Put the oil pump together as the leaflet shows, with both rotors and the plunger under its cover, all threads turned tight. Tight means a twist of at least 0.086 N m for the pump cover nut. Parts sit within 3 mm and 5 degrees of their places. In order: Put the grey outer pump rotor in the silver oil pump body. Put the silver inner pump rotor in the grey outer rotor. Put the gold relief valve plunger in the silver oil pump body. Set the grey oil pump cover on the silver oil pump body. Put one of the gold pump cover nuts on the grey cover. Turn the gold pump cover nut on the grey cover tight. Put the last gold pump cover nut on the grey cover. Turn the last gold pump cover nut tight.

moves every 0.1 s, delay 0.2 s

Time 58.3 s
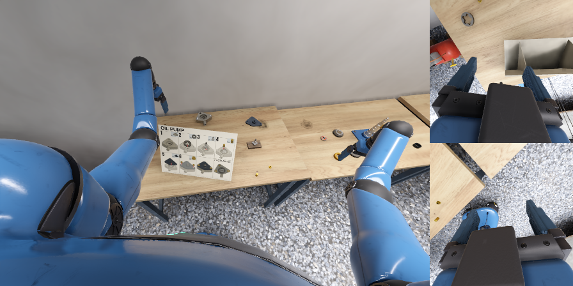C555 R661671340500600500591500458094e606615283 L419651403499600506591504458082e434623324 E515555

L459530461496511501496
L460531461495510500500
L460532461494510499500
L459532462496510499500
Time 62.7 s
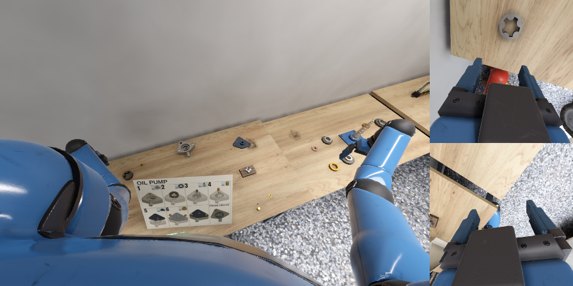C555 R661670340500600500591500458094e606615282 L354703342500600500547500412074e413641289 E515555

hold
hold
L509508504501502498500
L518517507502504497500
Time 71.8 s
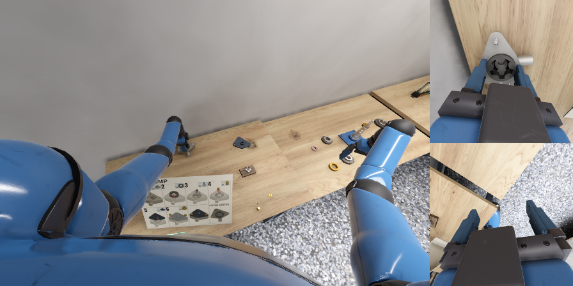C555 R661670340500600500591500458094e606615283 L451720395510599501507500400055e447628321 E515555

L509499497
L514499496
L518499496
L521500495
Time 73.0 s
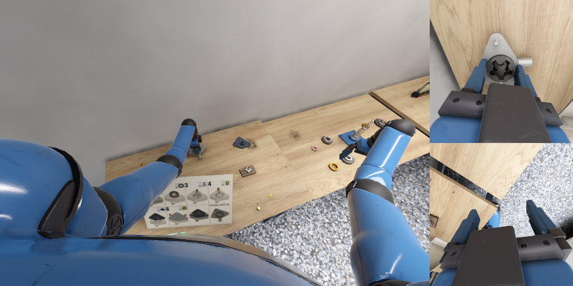C555 R661670340500600500591500458094e606615283 L473720389510600501507500400055e457634314 E515555

L512499497
L506499499
hold
L501499500
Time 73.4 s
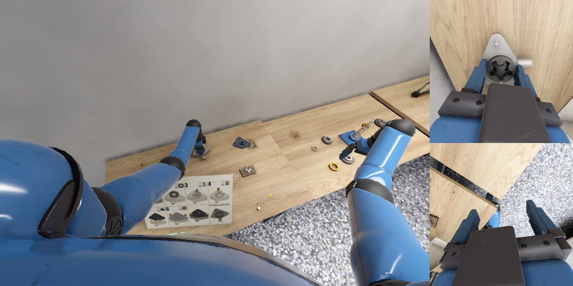C555 R661670340500600500591500458094e606615283 L477720388510599501507500400055e459635313 E515555

hold
hold
L500499500500502500500
L500499500500504500500
hold
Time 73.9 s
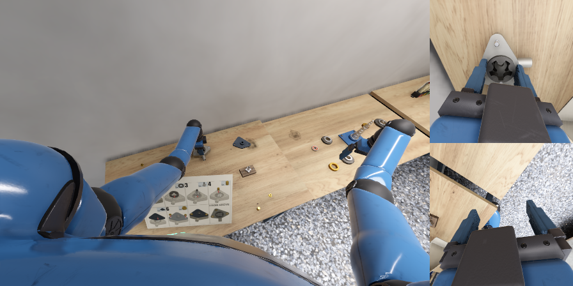C555 R661670340500600500591500458094e606615283 L477720388510599501506500400055e459635313 E515555

L500499499500501500500
hold
hold
L500499500500500500510
L500499500500500500507
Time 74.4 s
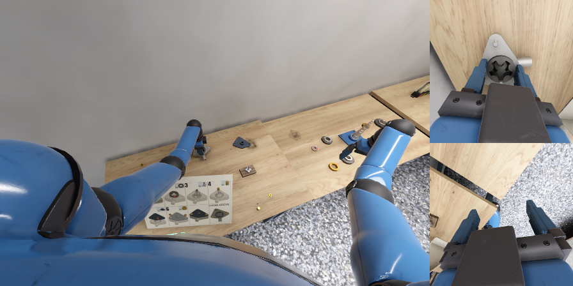C555 R661670340500600500591500458094e606615283 L477720388510599501504500400055e459635313 E515555

hold
hold
L499498499
L499490500
L500479500
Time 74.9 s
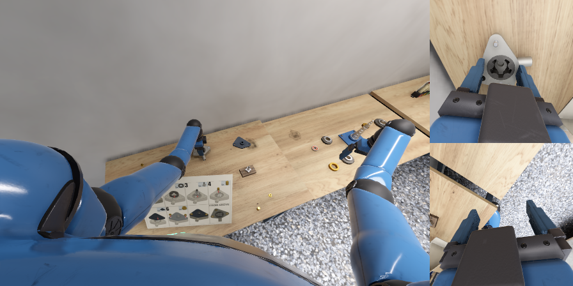C555 R661670340500600500591500458094e606615283 L477720388510599501504500400062e459635313 E515555

L501467502500500501500
L502459505500501503500
L503457508499501505500
L503461510499500505500
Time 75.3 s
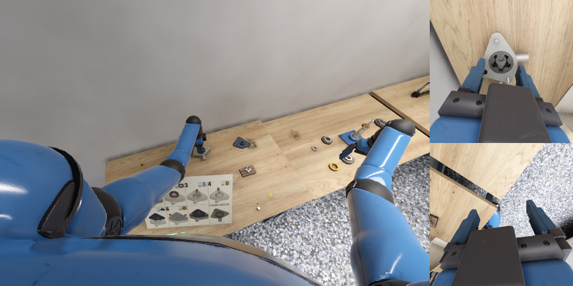C555 R661670340500600500591500458094e606615283 L478709389509600501503501400062e459637311 E515555

L503470510500500505500
L502480507500501504500
L501490503
L500497501500500501500
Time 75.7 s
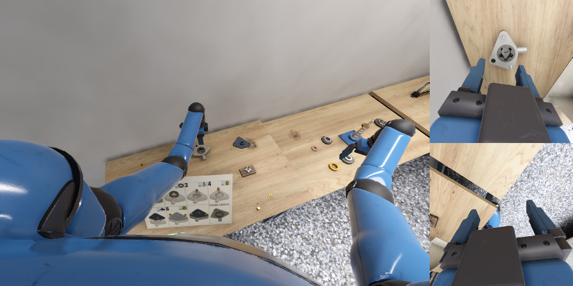C555 R661670340500600500591500458094e605615283 L479694393501600501503501400062e462633315 E515555

hold
hold
hold
B501499507
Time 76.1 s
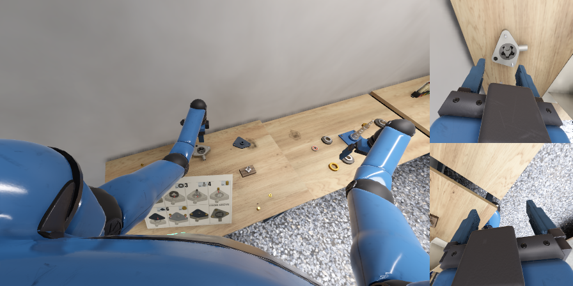C555 R661670340500600500591500458094e606615283 L479692394500600500502500400062e462633315 E515555

B503498519
B505496533
B507495544
B509495554
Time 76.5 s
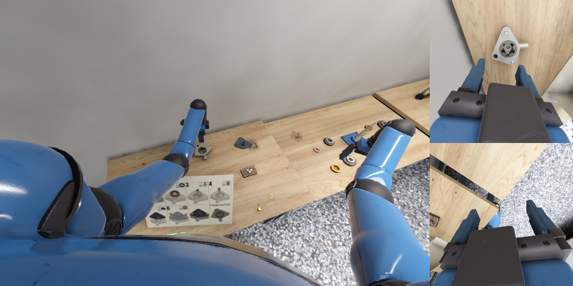C555 R661670341500600500591500458094e605616285 L479692394500600501502501400062e461633316 E515555

B511495562
B511494569
B511493572
B512493573
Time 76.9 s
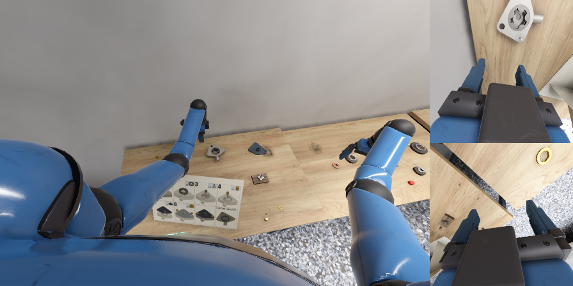C555 R661670340500600500591500458094e604615286 L479692394500600500502500400062e460633315 E515555

B512493571
B511493567
B510494561
B508495552
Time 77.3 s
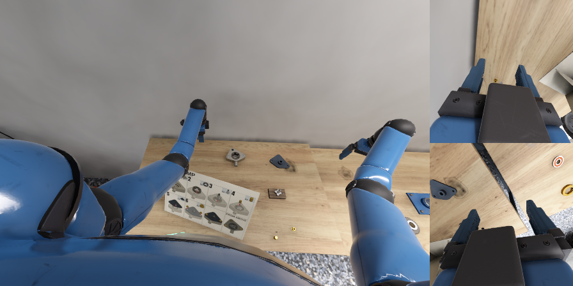C555 R661670340500600500591500458094e605615286 L479692394500600500502500400062e460633315 E515555

B506496541
B505497529
B503499517
hold
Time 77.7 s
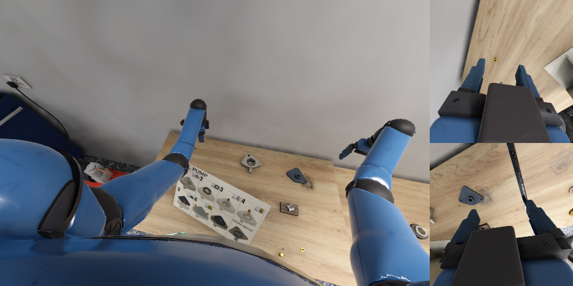C555 R661670340500600500591500458094e605615283 L479692393500600500502500400062e462633315 E515555

hold
hold
hold
hold
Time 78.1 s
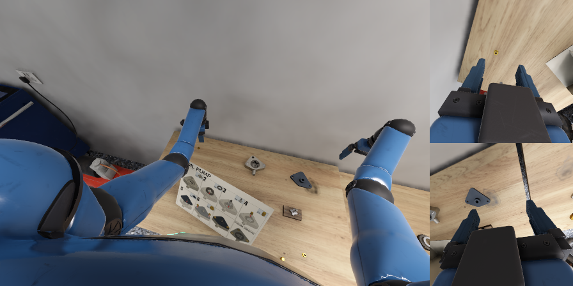C555 R661670340500600500591500458094e606615283 L479692394500600500502500400062e462633315 E515555

hold
E493500
E471500
E439500
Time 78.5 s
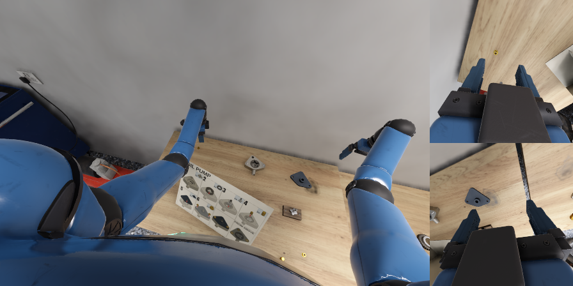C555 R661670341500600500591500458094e605615283 L479692394500600500502500400062e462633315 E515555

E407500
E385500
E380500
E394500
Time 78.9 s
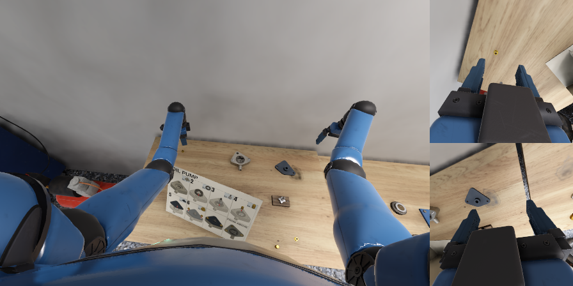C555 R624670381500600500599500484094e587615310 L435692382500600500530500405062e440633302 E499555

E423500
hold
hold
hold
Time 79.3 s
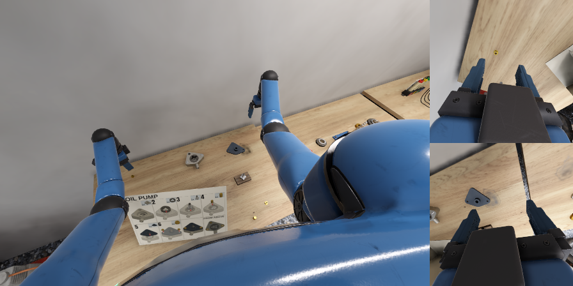C555 R549670420500600500596500527094e545615340 L377692341500600500567500426062e416633271 E474555

hold
hold
hold
hold
R498502489500501500484
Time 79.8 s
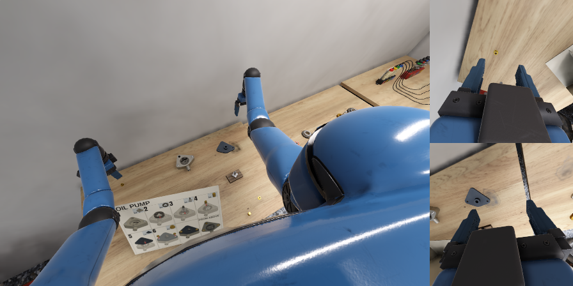C555 R542670422500600500595500531094e541615342 L373692337500600500570500429062e414633268 E472555

R496504477500501500469
R493510463500502500500
R491516454500503500460
R490522448500503500460
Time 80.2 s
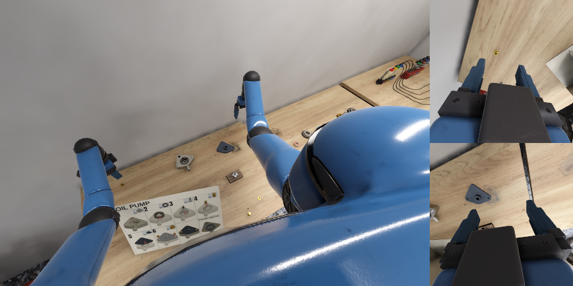C555 R540672412500600500596500529092e540626333 L373692336500600500570500429062e414633267 E472555

R490524447500503500460
R490526448499503500469
R491528449499502500500
R491528449500502500500
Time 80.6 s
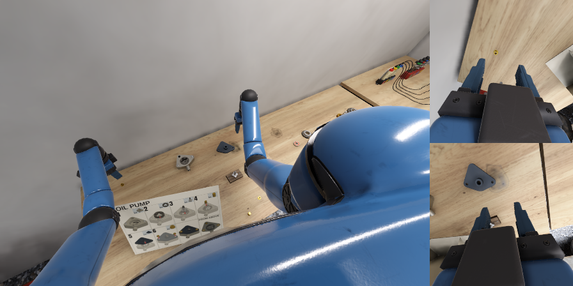C555 R536683390500600500597500525034e539643312 L373692337500600500570500429062e414633268 E472555

R490527449500503500500
R490527449499503500500
R490526449499502500500
R491524452500502501500
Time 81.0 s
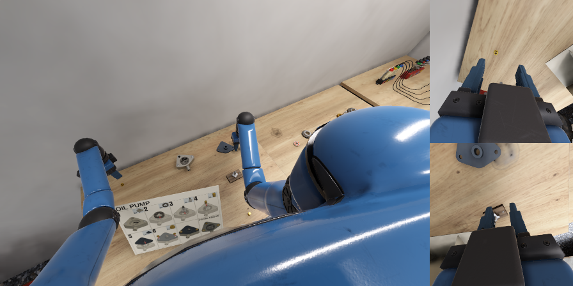C555 R531695367500600500598499521032e538652289 L373692337500600500570500429062e414633268 E472555

R492522457500503501500
R494519468
R496515481499501500500
R499509492
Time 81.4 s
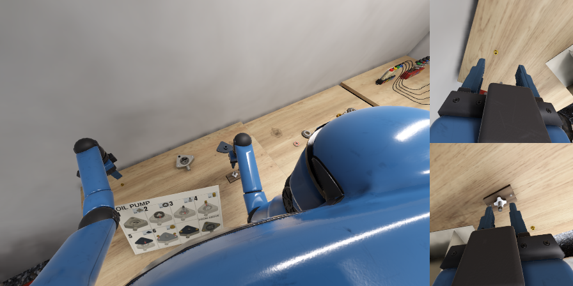C555 R528705349500600501598500518032e540655270 L373692337500600500570500429062e414633268 E472555

hold
R500500500500500500500
hold
R500499500
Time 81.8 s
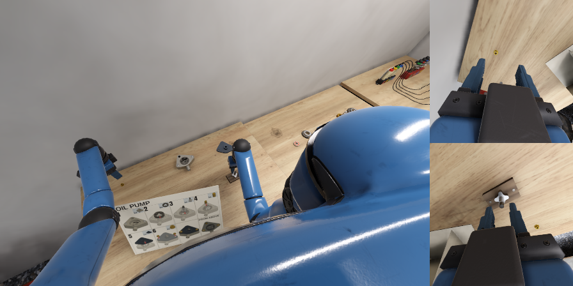C555 R527707346500600500599500517032e540655268 L373692336500600500570500429062e414633267 E472555

hold
hold
R500499500
hold
hold
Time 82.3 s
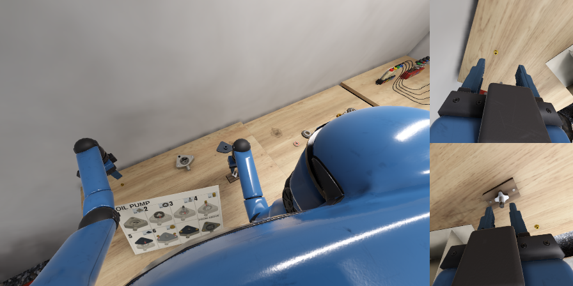C555 R527707347500600500599500517032e540655268 L373692336500600500570500429062e414633268 E472555

hold
R501506500
R501512500500500500494
R500516500
R500519500500500500491
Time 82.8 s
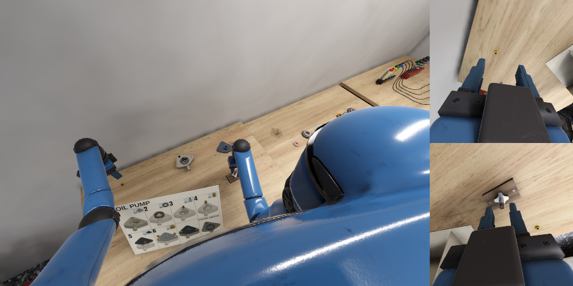C555 R528710347500600500599500517032e540655268 L373692337500600500570500429062e414633268 E472555

R500517500
R500513500
R500507500
hold
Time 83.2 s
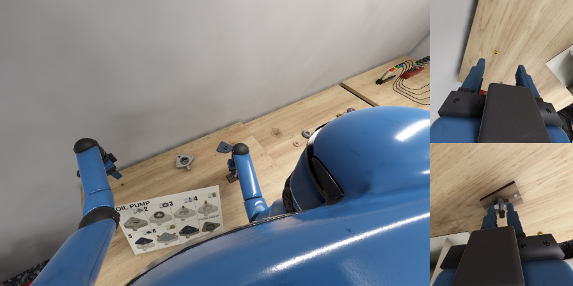C555 R528717347500600500599500517023e540655268 L373692337500600500570500429062e414633268 E472555

hold
R500499500501500500477
hold
hold
hold
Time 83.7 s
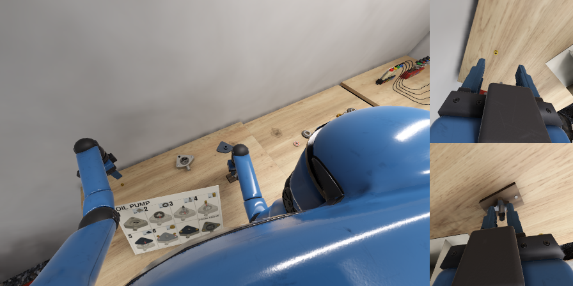C555 R527717347500600501599500517023e540655268 L373692337500600500570500429062e414633268 E472555

hold
hold
hold
hold
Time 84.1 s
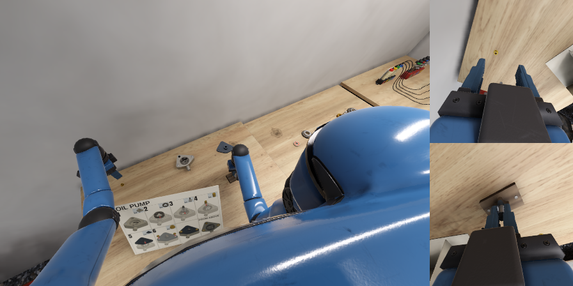C555 R527717347500600501599500517012e540655268 L373692337500600500570500429062e414633268 E472555

R501494500
R500486500
R496472501499499500500
R490459502499496500500
R478455506500490500500
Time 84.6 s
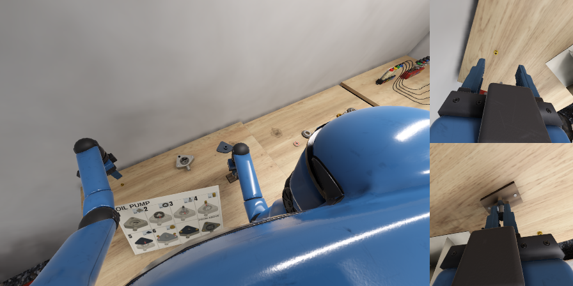C555 R526708347500600500598500519012e540655268 L373692337500600500570500429062e414633268 E472555

R466459511500485500500
R456468514500481500500
R449475516500480500500
R446481516500480500500
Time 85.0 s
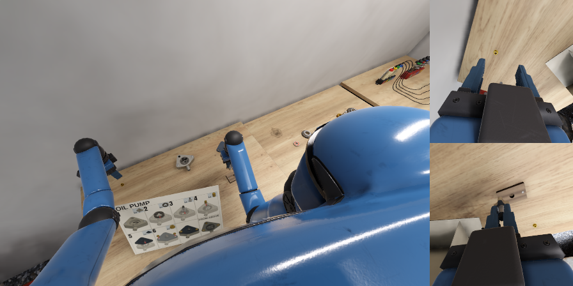C555 R513694351500600500592499538012e537654277 L373692337500600500570501429062e414633268 E472555

R446485516500481501500
R446488516500481501500
R445490517500481500500
R444495517500481500500
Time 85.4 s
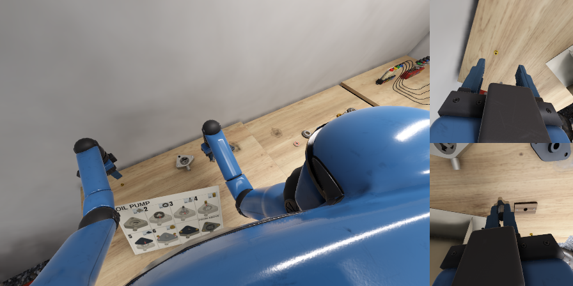C555 R489687358500600500577500564012e526651291 L373692336500600500570500429062e414633268 E472555

R445500517500480501500
R448511516500479501500
R453522515500480501500
R464536511501484501500
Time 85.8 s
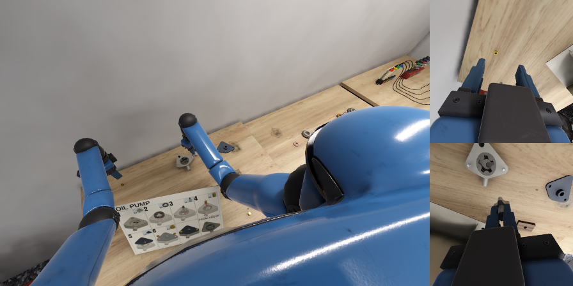C555 R465688366501600500554500584012e512643303 L373692337500600500570500429062e414633268 E472555

R476545507501489501500
R488544504
R496536502500498501500
R500523501
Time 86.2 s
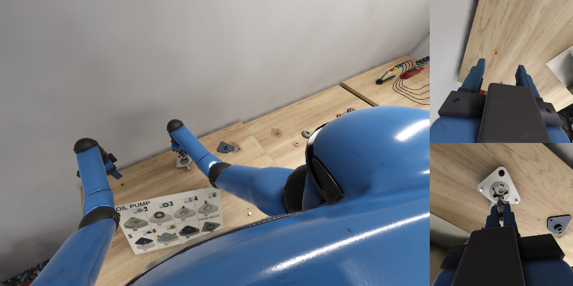C555 R453705369501600500538500592012e504636309 L373692336500600500570500429062e414633268 E472555

R502512500
R501504500
hold
hold
